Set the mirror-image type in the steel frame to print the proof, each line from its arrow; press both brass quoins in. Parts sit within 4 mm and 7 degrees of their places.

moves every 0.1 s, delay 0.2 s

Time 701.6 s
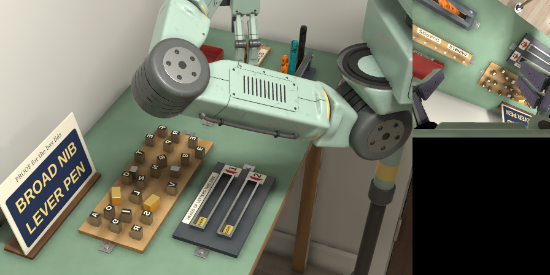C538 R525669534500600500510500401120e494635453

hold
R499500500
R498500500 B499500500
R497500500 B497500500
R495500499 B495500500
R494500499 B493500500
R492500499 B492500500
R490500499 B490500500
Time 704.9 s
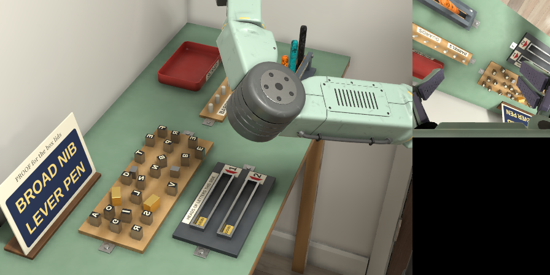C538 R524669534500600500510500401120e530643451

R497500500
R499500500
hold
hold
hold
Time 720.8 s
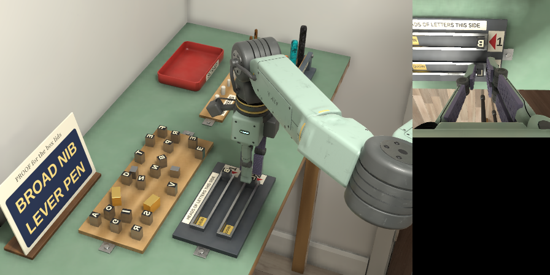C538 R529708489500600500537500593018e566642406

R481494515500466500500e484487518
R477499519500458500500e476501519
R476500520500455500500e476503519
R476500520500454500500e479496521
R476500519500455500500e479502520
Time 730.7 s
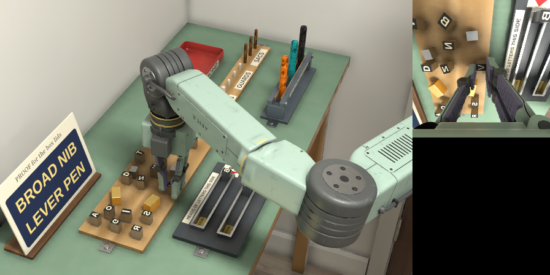C538 R492711481500600500594500466016e552659414

R500486500
R500482500
R502483500e500495501
R510488499500500501500
R521492497
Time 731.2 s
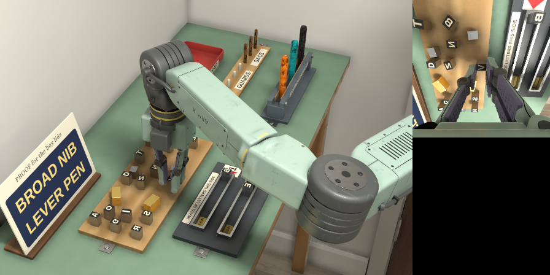C538 R492706481500600500594500466016e552657414

R538495494501502503500
R552498491501503503500
R560500490502503504500
R559501490502502503500
R547504493501502502500
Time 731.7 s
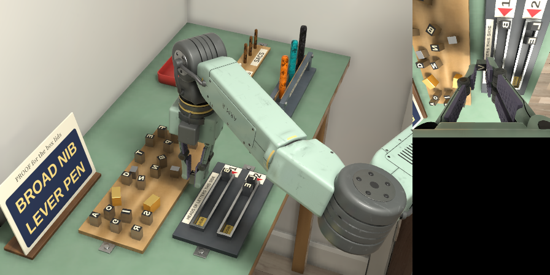C538 R509702478495600501593505464016e566656403

R532507496
R516511499501501499500
R505513501
R500510501
hold
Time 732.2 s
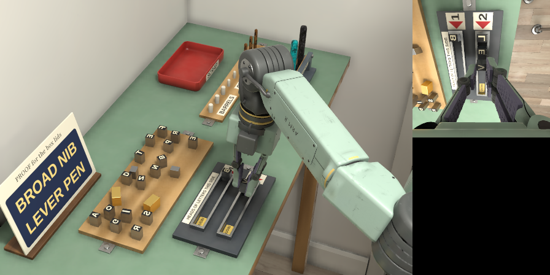C538 R526705476491600503592509462016e577659397

hold
hold
R500501501
R500503502
R500505502500501500500
R500506501
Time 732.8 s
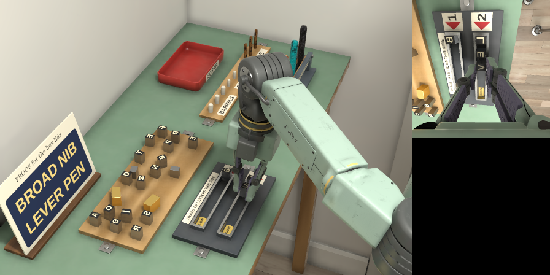C538 R526707476492600504592509462016e576661396

R500506501
R500505501
R500503502
R501501503
R502500505
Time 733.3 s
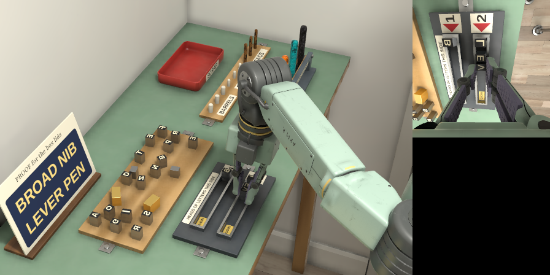C538 R526710477492600504592509461016e576662397

R502500505
R502500505e496502502
R502500505e495504503
R502500505e496503502
Re499500500
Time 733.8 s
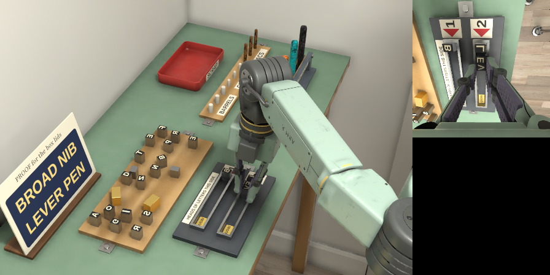C538 R527711479492600504592509461016e574662397

hold
hold
hold
R500500500500500500510
R500500500500500500507
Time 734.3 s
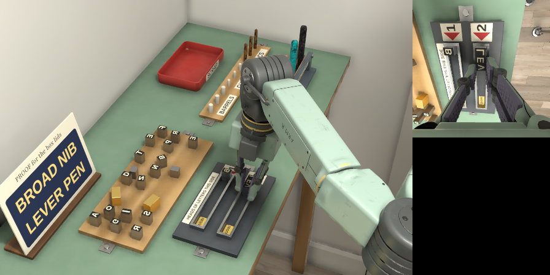C538 R528711480492600504592509461016e573662398

hold
hold
R500497500
R500490500
R497485504
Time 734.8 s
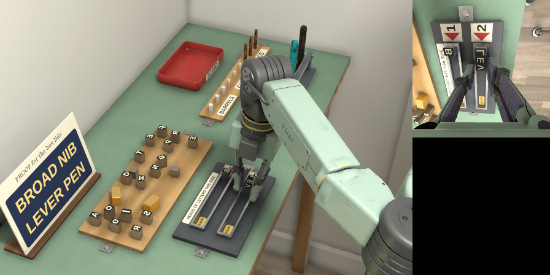C538 R528710480492600504592509461023e573662398

R492483511499499500500
R484488523499498499500
R474494536499498498500
R468499544499497497500
R465500547499497497500
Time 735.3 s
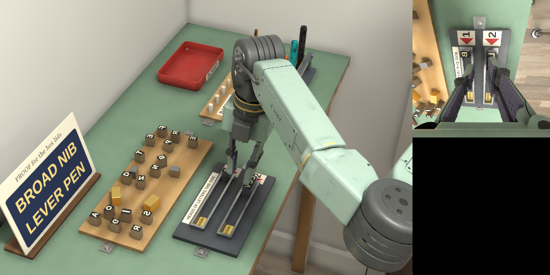C538 R523704486493600503592508462023e567657402

R465500547499496497500
R467500546499496498500
R471502540499497498500
R478504530500498499500
R487505517
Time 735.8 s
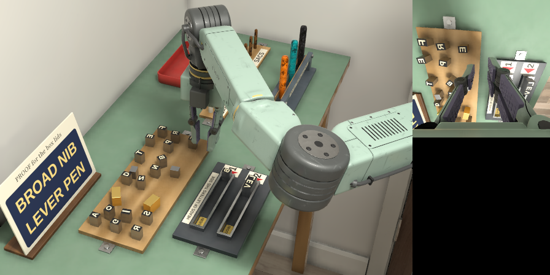C538 R506704510499600500595501468023e544653425

hold
R498501501
R500500499500500500500
R500500500
hold
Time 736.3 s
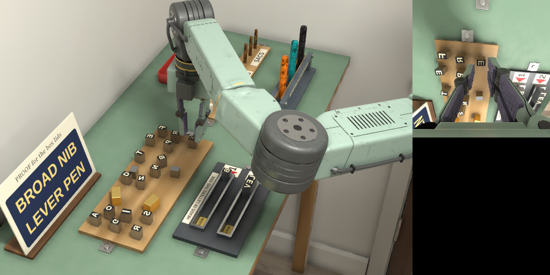C538 R501705516500600500595500469023e538653434

R500503500
R500507500
R500511500
R500513500
R500511500
R500506500
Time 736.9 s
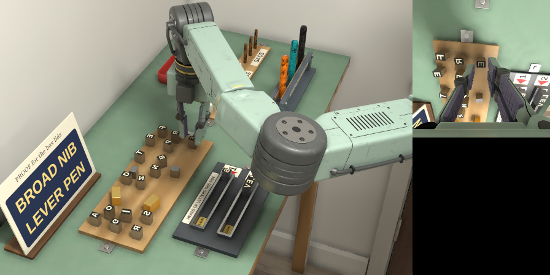C538 R501708516500600500595500469023e537654434

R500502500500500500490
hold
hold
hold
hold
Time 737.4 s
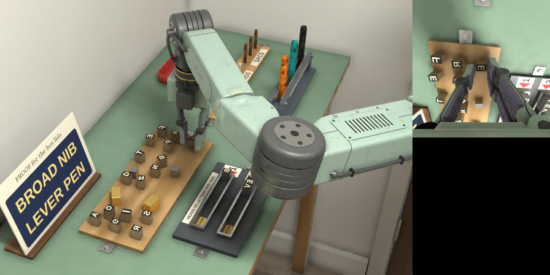C538 R501711516500600500595500469019e537655433

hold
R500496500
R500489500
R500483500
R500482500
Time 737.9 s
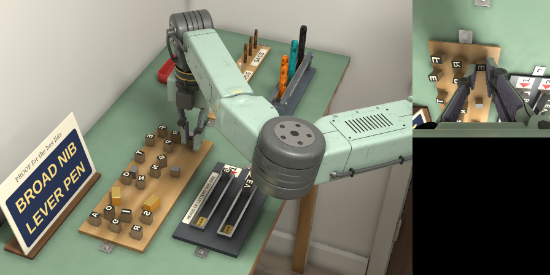C538 R501710516500600500595500469016e537655433

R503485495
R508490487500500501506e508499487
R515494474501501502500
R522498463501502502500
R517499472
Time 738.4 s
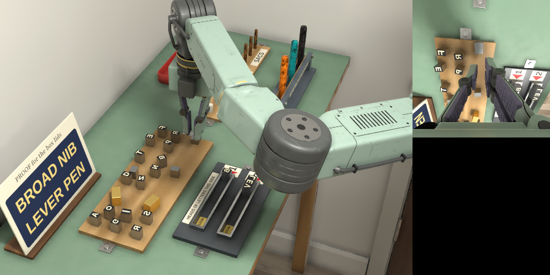C538 R503703514499600500595501469013e539652431

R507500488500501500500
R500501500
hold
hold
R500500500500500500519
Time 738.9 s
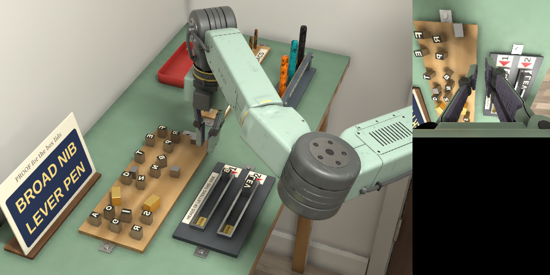C538 R509702504497600501594503467013e546653421

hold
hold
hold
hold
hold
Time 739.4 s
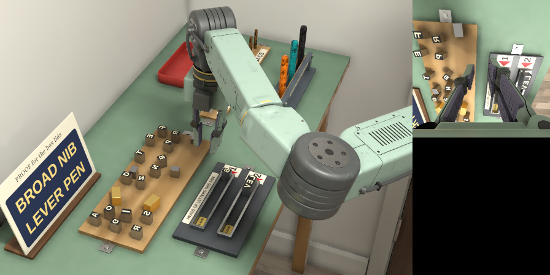C538 R509702504497600501594503467028e546653421

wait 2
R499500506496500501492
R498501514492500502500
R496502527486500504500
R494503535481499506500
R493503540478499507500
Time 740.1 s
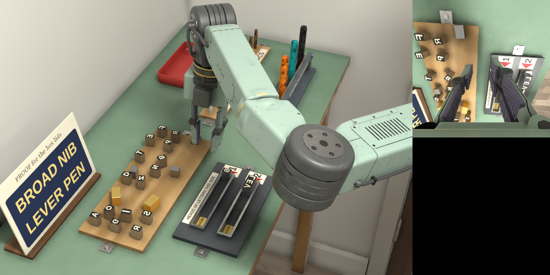C538 R508702506496600496594502467027e544651425

R494502539478499507500
R495501531482500506500
R497500521488500504500e493490545
R498500509495500502500e499492521
R500500503
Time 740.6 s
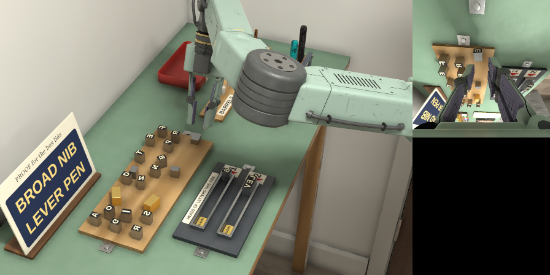C538 R505704525486591462595500467024e531640459

hold
R500500500
hold
hold
hold
R500502500
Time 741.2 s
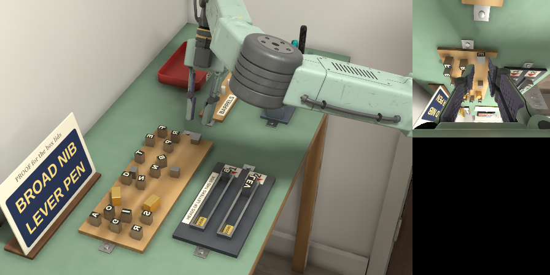C538 R505704527485589458595500467024e530638465

R500505500
R500507500500499500500
R500507500
R500506500
R500506500500499500500
R500506500
